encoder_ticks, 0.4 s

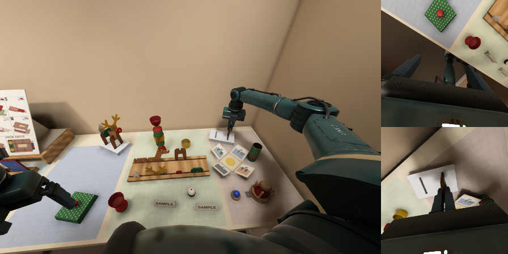R joints 77 54 -86 58 87 -80 -138, 538 -472 93, 0 0 -100, -63 -78 0, 5. L joints 86 67 -78 130 -86 97 -116, 340 248 219, 0 0 -100, 0 -100 0, 110. Torso joints 421. Base. Head -24 39. Camera 107 -34 560, 71 -31 -63, -40 -92 0
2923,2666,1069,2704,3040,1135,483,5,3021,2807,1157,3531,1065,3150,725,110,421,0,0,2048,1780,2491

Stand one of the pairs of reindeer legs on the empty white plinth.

2920,2667,1069,2706,3040,1138,485,24,3022,2808,1157,3532,1065,3151,725,110,421,0,0,2048,1781,2491
